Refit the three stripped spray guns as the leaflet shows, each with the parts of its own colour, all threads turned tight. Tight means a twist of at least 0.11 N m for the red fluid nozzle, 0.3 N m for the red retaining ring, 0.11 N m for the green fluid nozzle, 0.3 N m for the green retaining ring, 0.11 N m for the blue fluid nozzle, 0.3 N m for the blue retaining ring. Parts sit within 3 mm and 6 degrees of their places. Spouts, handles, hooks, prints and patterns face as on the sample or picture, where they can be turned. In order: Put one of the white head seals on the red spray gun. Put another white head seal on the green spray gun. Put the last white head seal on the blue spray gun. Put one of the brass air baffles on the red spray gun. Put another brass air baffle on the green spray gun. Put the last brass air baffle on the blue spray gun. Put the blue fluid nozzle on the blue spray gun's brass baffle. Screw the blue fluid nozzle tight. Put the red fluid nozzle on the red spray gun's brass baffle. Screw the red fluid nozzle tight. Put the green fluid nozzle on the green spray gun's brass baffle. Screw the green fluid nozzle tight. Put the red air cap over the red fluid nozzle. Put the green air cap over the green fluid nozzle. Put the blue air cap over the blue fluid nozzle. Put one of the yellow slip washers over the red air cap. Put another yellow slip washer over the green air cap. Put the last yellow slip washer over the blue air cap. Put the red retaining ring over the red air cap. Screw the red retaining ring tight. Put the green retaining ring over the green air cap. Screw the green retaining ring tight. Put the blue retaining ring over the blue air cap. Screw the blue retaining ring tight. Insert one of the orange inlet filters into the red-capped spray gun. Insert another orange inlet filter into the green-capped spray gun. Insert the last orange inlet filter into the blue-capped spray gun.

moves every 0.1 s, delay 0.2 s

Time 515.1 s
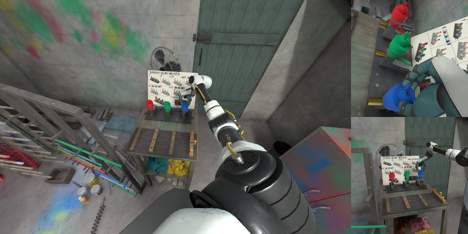C546 R517638419500600500418500557023t515527624i524565625m506566625r490542556l478542551e552597328 E460545

R500498498500518500500t500508499m500496499
R499498498500519500500
R499498498500518500500t500509498
R499498499500517500500i500496499
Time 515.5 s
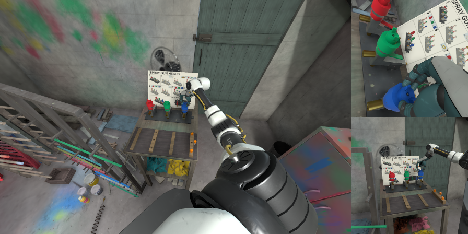C546 R518638419500600501434499575024t515527624i524565625m506566625r490543556l478542551e554601324 E460545

R500498499501511500500
hold
R500498498500501500500
hold
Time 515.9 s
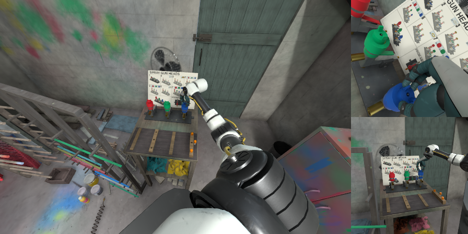C546 R518638419500600501450499587023t515527624i524565625m506566625r490543556l478542551e554604322 E460545

hold
Rt500504499i499498499m500498499
Rt500499500i500500501m500499500
Rt500498500i500502500m500502500
Rt500496500i500504500m500504500
Rt500490500i500512499m500511500r500499502l500499501
Rt500485500i500517500m500515500r500497503l501497503
